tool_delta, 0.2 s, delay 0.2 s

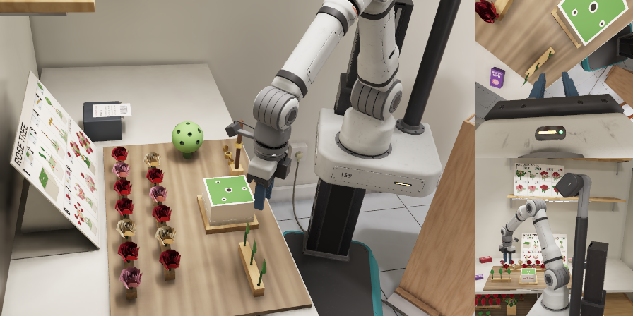R 110 686 840, 0 100 0, 41 0 91, 33. Base. Camera 870, 5 57 82, 100 -8 0

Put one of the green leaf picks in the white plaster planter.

R507498508501500536500 B500500500
